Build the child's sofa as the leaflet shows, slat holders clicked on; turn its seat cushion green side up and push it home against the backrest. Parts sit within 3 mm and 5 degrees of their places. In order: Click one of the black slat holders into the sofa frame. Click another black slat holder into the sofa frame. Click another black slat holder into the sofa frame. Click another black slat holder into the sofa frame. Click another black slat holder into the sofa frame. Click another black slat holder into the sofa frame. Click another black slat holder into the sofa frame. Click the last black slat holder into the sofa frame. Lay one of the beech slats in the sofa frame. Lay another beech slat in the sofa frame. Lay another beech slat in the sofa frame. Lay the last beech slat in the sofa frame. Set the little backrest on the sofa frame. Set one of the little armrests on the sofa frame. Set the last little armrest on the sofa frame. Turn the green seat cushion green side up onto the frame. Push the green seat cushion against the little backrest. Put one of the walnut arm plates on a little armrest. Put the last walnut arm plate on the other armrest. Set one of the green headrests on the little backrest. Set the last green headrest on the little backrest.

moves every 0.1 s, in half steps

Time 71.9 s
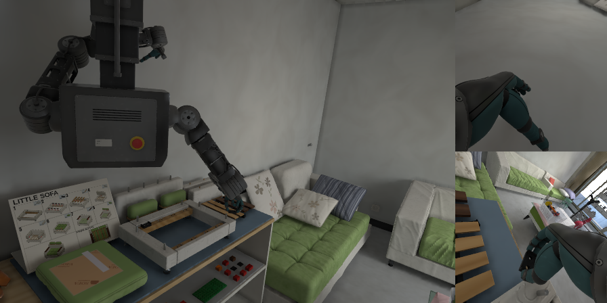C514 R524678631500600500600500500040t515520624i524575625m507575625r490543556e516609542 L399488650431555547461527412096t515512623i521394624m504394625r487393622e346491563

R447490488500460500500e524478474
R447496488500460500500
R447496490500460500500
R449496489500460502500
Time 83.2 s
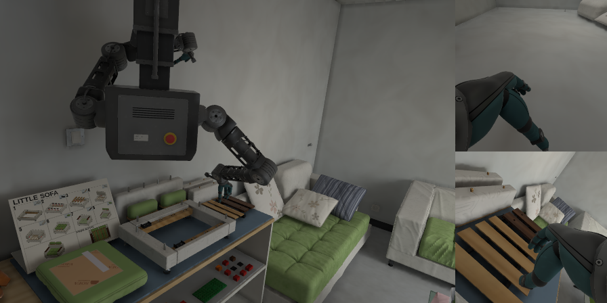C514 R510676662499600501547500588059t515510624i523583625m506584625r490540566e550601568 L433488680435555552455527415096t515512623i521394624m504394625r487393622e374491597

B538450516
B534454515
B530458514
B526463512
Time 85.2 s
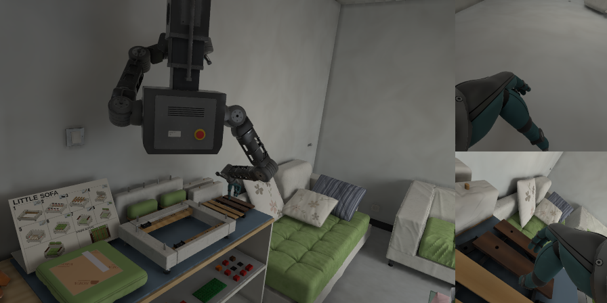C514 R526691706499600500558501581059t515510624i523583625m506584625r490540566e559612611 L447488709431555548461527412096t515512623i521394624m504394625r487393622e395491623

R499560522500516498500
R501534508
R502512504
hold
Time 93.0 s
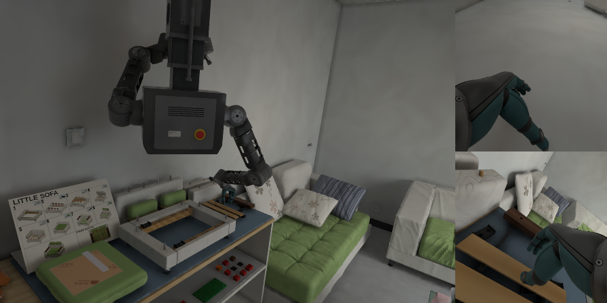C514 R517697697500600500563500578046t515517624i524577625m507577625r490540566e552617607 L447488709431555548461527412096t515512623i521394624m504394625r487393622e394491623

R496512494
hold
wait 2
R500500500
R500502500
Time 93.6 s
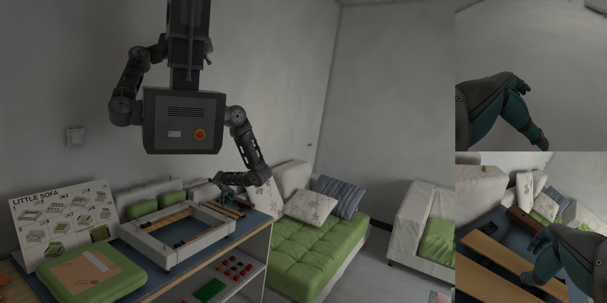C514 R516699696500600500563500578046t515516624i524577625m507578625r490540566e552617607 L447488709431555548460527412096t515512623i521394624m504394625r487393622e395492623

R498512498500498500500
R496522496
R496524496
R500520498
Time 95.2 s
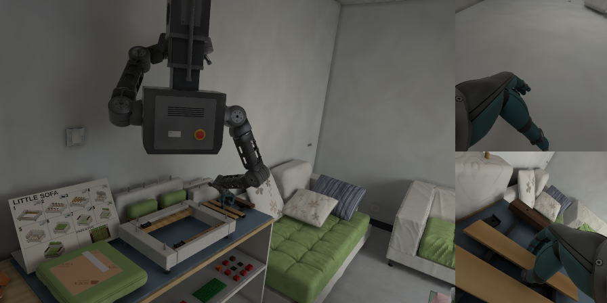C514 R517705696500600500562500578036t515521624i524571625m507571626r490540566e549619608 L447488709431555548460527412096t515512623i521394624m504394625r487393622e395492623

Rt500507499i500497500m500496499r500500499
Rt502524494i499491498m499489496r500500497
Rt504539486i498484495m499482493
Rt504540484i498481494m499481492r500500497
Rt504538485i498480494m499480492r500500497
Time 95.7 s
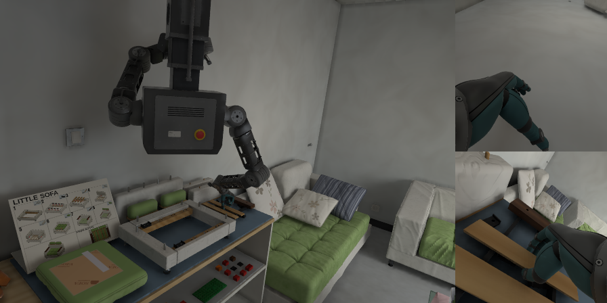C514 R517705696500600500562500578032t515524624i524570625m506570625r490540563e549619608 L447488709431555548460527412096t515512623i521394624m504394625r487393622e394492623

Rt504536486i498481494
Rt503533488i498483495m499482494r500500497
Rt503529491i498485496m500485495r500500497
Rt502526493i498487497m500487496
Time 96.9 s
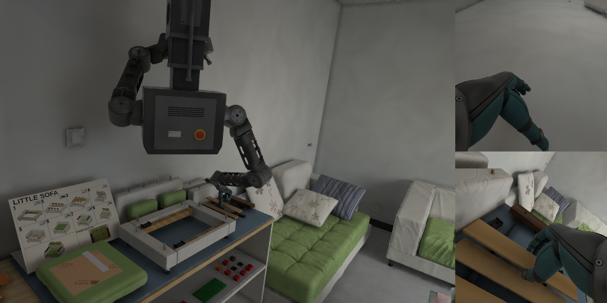C514 R511697689500600500562500578033t515522624i524570625m507570625r490543556e551618602 L447488709431555548460527412096t515512623i521394624m504394625r487393622e395492623

R470522464t502525492i499488497
R483530479t502526492
R493528491
R498518500i498488497m500487496
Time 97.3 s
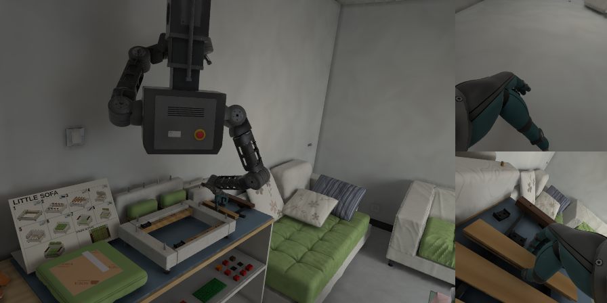C514 R507701683500600500562500578032t515523624i524570625m506570625r490543555e548619600 L447488709431555548461527412096t515512623i521394624m504394625r487393622e395492623

R500510502
hold
Rt502524493m499488496
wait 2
Rt501513497i500494498m500494498
R500500498t501500500i501500500m501500500
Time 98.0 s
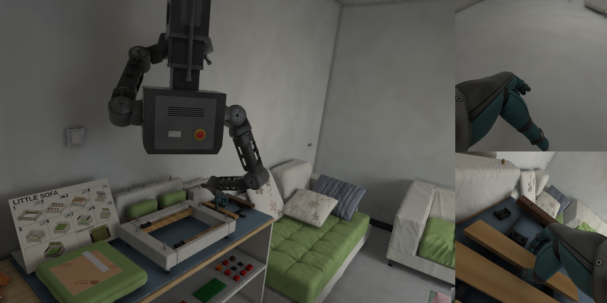C514 R507703684500600500562500578033t515523624i523570625m506570625r490543555e548619600 L447488709431555548460527412096t515512623i521394624m504394625r487393622e395492623

Rt500498500i500502500m500502500
Rt500496500i499504500m500504500
Rt500496500i499504500m500504500
hold
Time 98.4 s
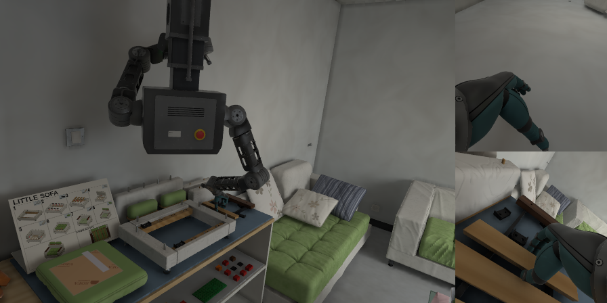C514 R507703683500600500562500578040t515519624i523574625m507574625r490543555e548619600 L447488709431555548460527412096t515512623i521394624m504394625r487393622e394492623

Rt500498500i500501500r500499503
hold
Rr500499502
hold
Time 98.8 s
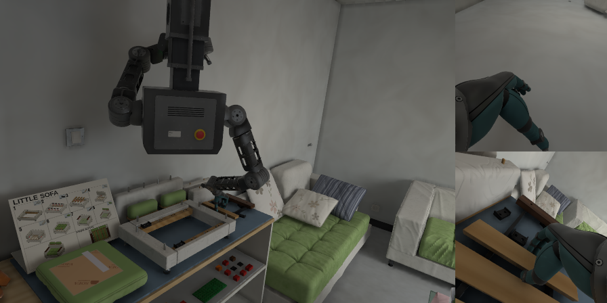C514 R507703683500600500562500578042t515518624i523575625m507575626r490542558e548619600 L447488709431555548461527412096t515512623i521394624m504394625r487393622e394492623

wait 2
R500488500t499499500
R498476504t500499500
R497460516500502500500r500499502
R494452532500504500500t500494500i500506500m500506500r500499505
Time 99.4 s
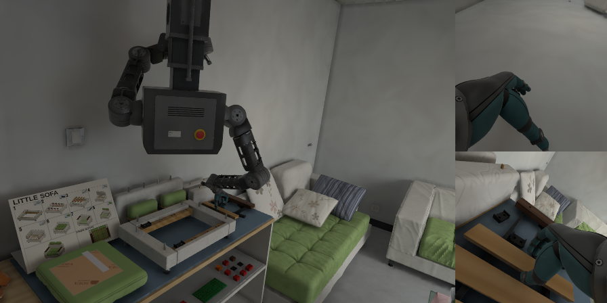C514 R506699684500600500562500578043t515517624i523575625m507575626r490542558e549619600 L447488709431555548460527412096t515512623i521394624m504394625r487393622e394492623

R488448555500508500500r500499506e487504537
R483452575500510500500m499505500r500499505
R480456591500514500500r500499503
R477460597498514500500r500500502
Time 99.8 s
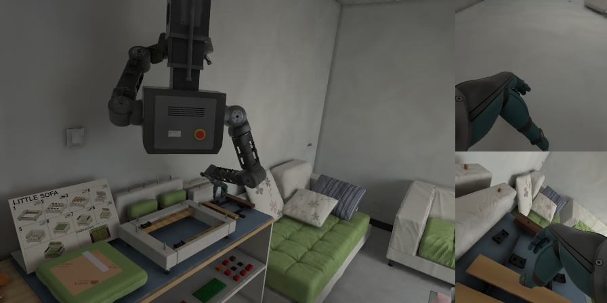C514 R503689698500600500568500574054t515512624i523581625m506581626r490540565e543621610 L447488709431555548461527412096t515512623i521394624m504394625r487393622e394491623

R477462599498514500500
R477464599500514500500r500500501
R482474585500512500500e451496573
R485486567500510500500e462492560
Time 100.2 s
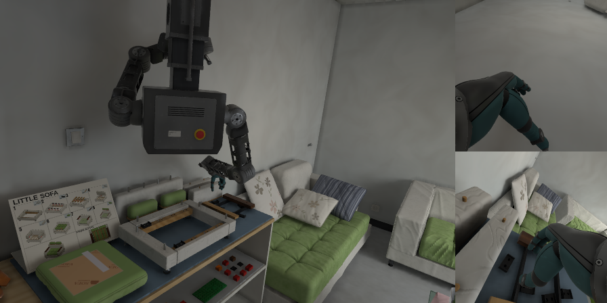C514 R499682717500600499574501567055t515511624i523581625m506581626r490540566e532622625 L447488709431555548461527412096t515512623i521394624m504394625r487393622e394491623

R491498544
R494504524502504500500
R497506508
hold
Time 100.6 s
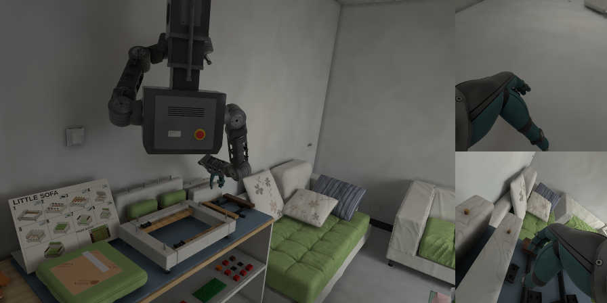C514 R498682723500600500577501564055t515511624i523581625m506581626r490540566e528621630 L447488709431555548461527412096t515512623i521394624m504394625r487393622e394491623

hold
hold
R502510500
R502522500
R502544500
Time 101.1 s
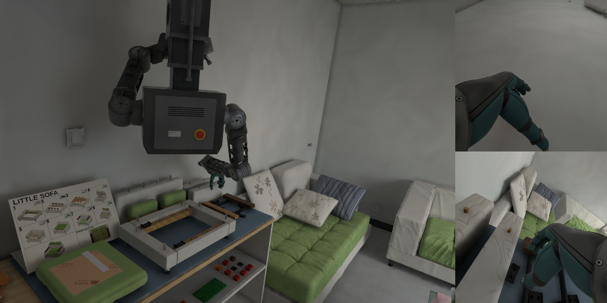C514 R498684723500600500577500564055t515511624i523581625m506581626r490540566e527621630 L447488709431555548460527412096t515512623i521394624m504394625r487393622e394491623

R502560500
R502570500
R500572500
R498570498
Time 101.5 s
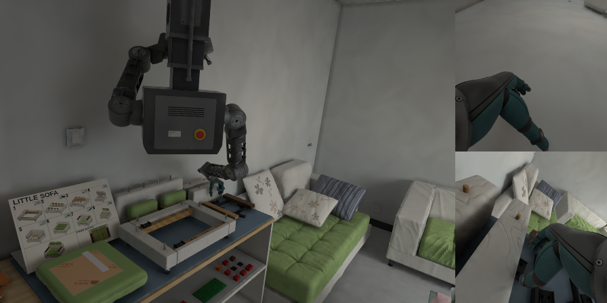C514 R498697723500600500577501564055t515511624i523581625m506581626r490540566e523621631 L447488709431555548461527412096t515512623i521394624m504394625r487393622e394491623

R500562498
R500544500
R502528500
hold
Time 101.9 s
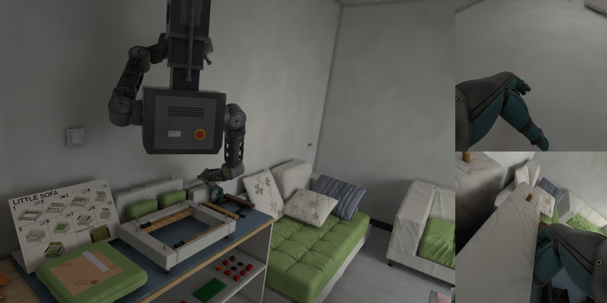C514 R498707723500600500577501564055t515511624i523581625m506581626r490540566e519621633 L447488709431555548461527412096t515512623i521394624m504394625r487393622e394491623

hold
hold
R500500500500500498500t500512500i501489500m500489500
Rt501511500i500495500m500495499r500500499
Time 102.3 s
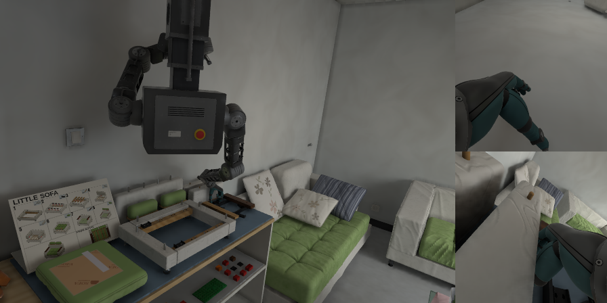C514 R498708723500600500577500564045t515516624i524576625m506577626r490540566e518621633 L447488709431555548460527412096t515512623i521394624m504394625r487393622e394491623

Rt500504500m500496500r500501500
Rt500505499i499497499m500496499
Rt501521496i499487498m500487497r500500498
Rt503536489i499480496m500481494r500500497
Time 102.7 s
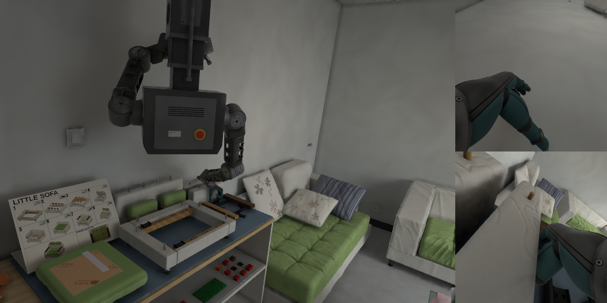C514 R498708723500600500577500564041t515518624i523574625m506574625r490541565e518621633 L447488709431555548460527412096t515512623i521394624m504394625r487393622e394491623

Rt504541485i498479494m499480492
Rt504542484i498478494m499479492r500500497
Rt504540485i498479494r500500497
Rt504538487i498480495m500480494
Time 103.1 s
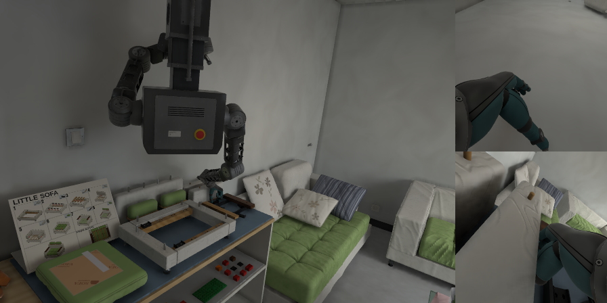C514 R498708723500600500577500564040t515519624i524573625m506574625r490541561e518621633 L447488709431555548461527412096t515512623i521394624m504394625r487393622e394491623

Rt503535489i498482496m500482495r500500497
R500498500t502528492i498485497m500485496
R500490500t502525494i499487498m499487496r500501497
R500478498t502521495i499489498m499489496
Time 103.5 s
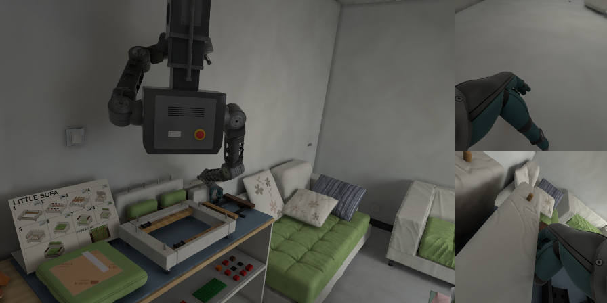C514 R498706723500600500577500564040t515519624i524574626m506574626r490541558e519621633 L447488709431555548460527412096t515512623i521394624m504394625r487393622e394491623

R499464486t501519496i499490498m499490497r500501498
R496454472t501518496r500501498e538508468
R493450447500498500500t501520496e547510453
R493446431500496500500t502525494i499488497m500488496r500501499
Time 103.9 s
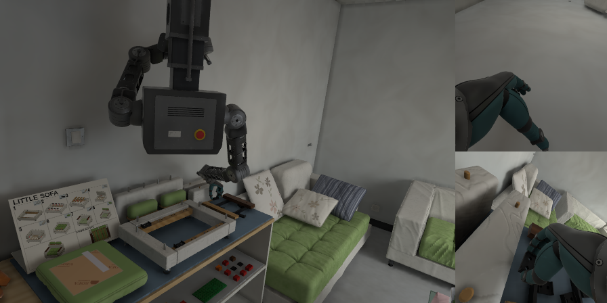C514 R497697716500600500576499565041t515518624i524574625m506574626r490542556e525622627 L447488709431555548460527412096t515512623i521394624m504394625r487393622e394492623

R488450409t502529492i499486496m500486495
R487454399498496500500t503531491i499485496m500485495
R487458393498496500500t503532491
R487458393500496500500t503533490i498484497m499484495e543496427
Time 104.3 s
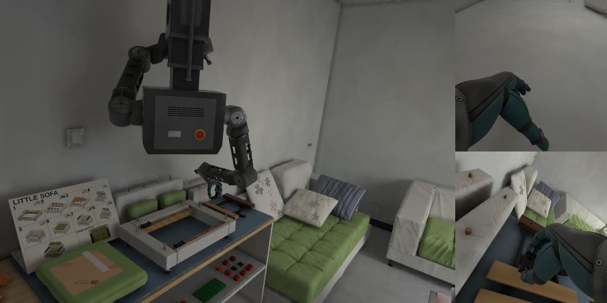C514 R495687696500600500574500567040t515518624i524573625m507573625r490543555e535624612 L447488709431555548460527412096t515512623i521394624m504394625r487393622e394491623

R487458391500496500500e541492431
R487458393t503531491i498485497m499485495e539488432
R487458393498496500500t503530492e532486434
R485458393498496500500t502528493i499486497m499486496e530484436
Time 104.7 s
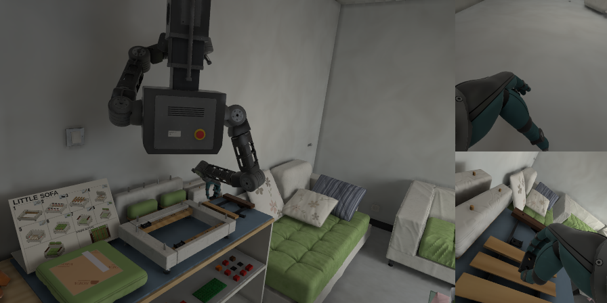C514 R492679674500600500572500569040t515518624i524574625m506574625r490543555e543622598 L447488709431555548460527412096t515512623i521394624m504394625r487393622e394491623

R485460391498496500500t502527493m499487496e528482438
R485462393500496500500t502525494i499487497e526480440
R487470391500496500500t502524494i499488497m500488496e526476442
R487478389500496500500m500488497e524474443
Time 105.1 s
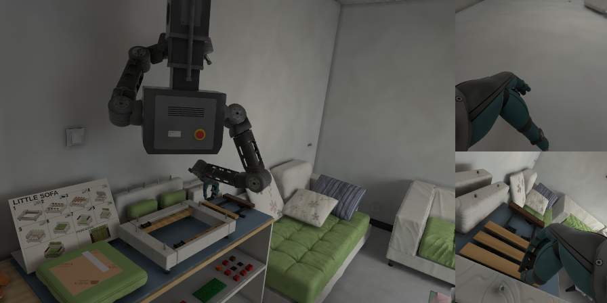C514 R490672652500600500570500571040t515518624i524574625m506574625r490543555e548617586 L447488709431555548460527412096t515512623i521394624m504394625r487393622e394491623

R486490387498496500500e520474443
R486498387498496500500e516474445
R486502385500496500500t502526493i498486497m500487495e513472449
R486504385500496500500e513472451
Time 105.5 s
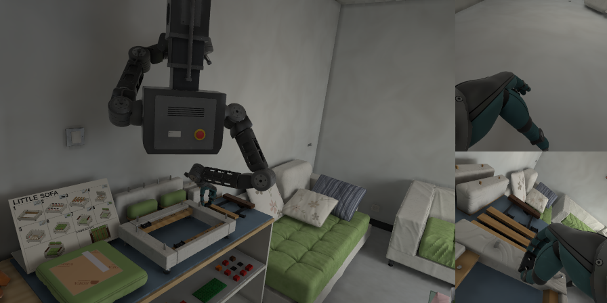C514 R487671629500600500568500573040t515518624i524574625m506574625r490543555e552612575 L447488709431555548461527412096t515512623i521394624m504394625r487393622e394492623

R486504385500496500500e509472453
R486506385500496500500t502528493m499486496e505472454
R486504385500496500500t502530492i499485497e503472456
R486506385498496500500e499474460
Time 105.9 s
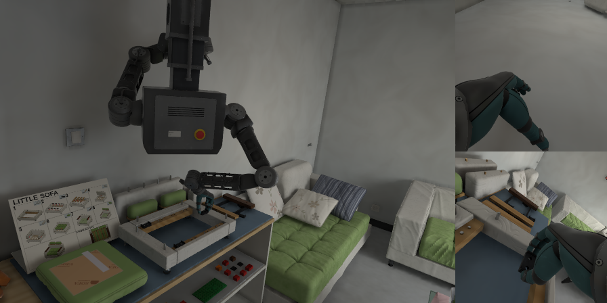C514 R484672606500600501566500575040t515519624i524574625m506574625r490543555e554606565 L447488709431555548460527412096t515512623i521394624m504394625r487393622e395491623

R486504385498496500500e497476460
R484504385500496500500e493478461
R486506385500496500500t503528493
R485508391500496500500
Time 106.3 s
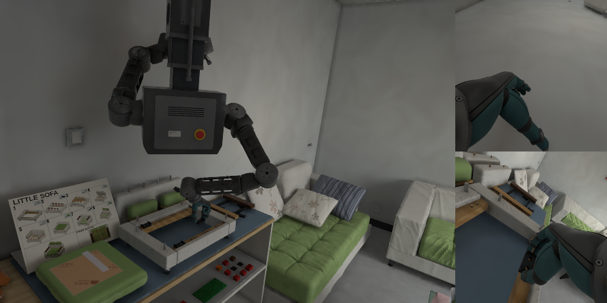C514 R482674583500600500564500577040t515518624i524573625m506574625r490543555e553601558 L447488709431555548461527412096t515512623i521394624m504394625r487393622e394491623

R488508405498496500500
R489510423498496500500t502527493i499486497m500487496
R493510449
R496510470
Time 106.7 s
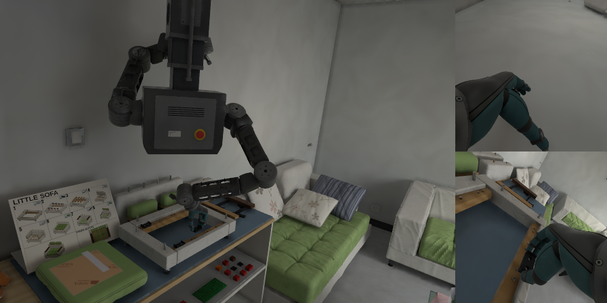C514 R480676569500600500562500578040t515518624i524573625m507574625r490543555e550599552 L447488709431555548461527412096t515512623i521394624m504394625r487393622e394491623

R501506488
R500502496
R500500500
hold
Rt503526493i498487497
